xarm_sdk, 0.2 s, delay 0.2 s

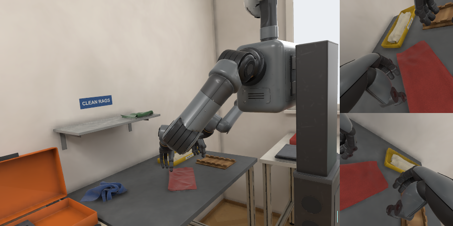R 451 -44 105, -1 0 -100, 96 -27 0, 43, tips 17 17 123, 26 77 125, 6 77 125, -15 77 121. L 509 133 76, -5 3 -100, -81 58 5, 44, tips 17 -17 123, 26 -77 125, 6 -77 124, -15 -77 121. Base. Camera -297 927 502, 69 -71 -13, -72 -69 -8
right.set_servo_cartesian([451.3, -44.0, 105.3, -179.7, 0.3, 74.2])
right.set_gripper_position(384)
right.move_thumb(17.1, 17.1, 123.3)
right.move_index(26.3, 77.2, 124.6)
right.move_middle(5.6, 76.7, 124.9)
right.move_ring(-15.3, 77.5, 121.3)
left.set_servo_cartesian([508.8, 132.8, 75.8, 176.9, -0.2, -125.4])
left.set_gripper_position(388)
left.move_thumb(16.7, -16.8, 123.4)
left.move_index(26.3, -77.1, 124.6)
left.move_middle(5.6, -77.2, 124.5)
left.move_ring(-15.3, -77.0, 121.4)
base.move(0.0, 0.0, 0.0)

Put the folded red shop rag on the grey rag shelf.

right.set_servo_cartesian([426.5, -40.5, 101.6, -179.9, 0.4, 63.5])
right.move_thumb(17.2, 17.5, 123.3)
right.move_index(26.2, 76.7, 124.6)
right.move_middle(5.6, 76.2, 124.9)
right.move_ring(-15.5, 77.1, 121.3)
left.set_servo_cartesian([517.4, 116.3, 48.9, 180.1, -0.3, -136.1])
left.move_thumb(16.9, -17.1, 123.4)
left.move_index(26.2, -77.1, 124.6)
left.move_middle(5.6, -77.3, 124.4)
left.move_ring(-15.5, -76.7, 121.4)
